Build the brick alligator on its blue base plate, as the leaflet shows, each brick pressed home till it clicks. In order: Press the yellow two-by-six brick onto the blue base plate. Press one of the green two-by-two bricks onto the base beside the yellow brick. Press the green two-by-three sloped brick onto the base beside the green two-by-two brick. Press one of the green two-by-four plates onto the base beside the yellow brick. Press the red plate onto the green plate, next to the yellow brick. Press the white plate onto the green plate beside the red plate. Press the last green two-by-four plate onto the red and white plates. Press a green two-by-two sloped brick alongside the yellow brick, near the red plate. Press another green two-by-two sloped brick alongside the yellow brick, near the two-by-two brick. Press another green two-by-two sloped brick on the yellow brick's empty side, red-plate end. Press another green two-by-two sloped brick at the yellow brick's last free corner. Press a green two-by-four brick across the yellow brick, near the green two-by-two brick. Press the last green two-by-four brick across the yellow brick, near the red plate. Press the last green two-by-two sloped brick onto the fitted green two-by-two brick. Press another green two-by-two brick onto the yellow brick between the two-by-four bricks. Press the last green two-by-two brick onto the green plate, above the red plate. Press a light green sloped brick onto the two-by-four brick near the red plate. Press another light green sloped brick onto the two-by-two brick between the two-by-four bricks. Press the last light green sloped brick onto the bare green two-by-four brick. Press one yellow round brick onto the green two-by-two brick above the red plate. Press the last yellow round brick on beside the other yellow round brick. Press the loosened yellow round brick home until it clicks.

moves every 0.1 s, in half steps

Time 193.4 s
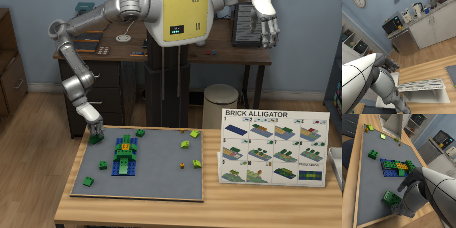C536 R418796619500600501575501434024t514522634i516579636m507547580r489543571e372718712 L581671600500600500465500594104t509510633i525388635m506387635r489387631e645641674

R501522502
R501518502
R501514502
R501510502
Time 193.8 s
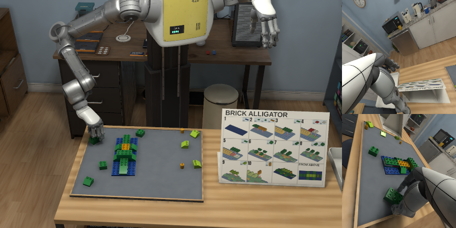C536 R418800619500600501575500433024t514522634i516579636m507547580r489543571e374721712 L581671600500600500465500594104t509510633i525388635m506387635r489387631e645641674

R501506502t500503500i500497500
Rt501506500i500493500
Rt501506500
Rt501505500i500493500
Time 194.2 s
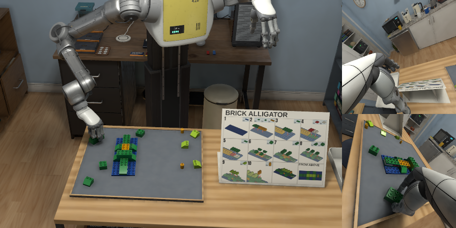C536 R418801618500600501575500433016t515528635i516573636m507547580r489543571e374721712 L581671600500600500465500594104t509510633i525388635m506387635r489387631e645641674

Rt501505500
Rt501510498i502489497m500500499r500500499
Rt502520494i503479493m500500497r500500497
Rt503529489i505471488m500500496
R502496504t503528490i504472489r500500497
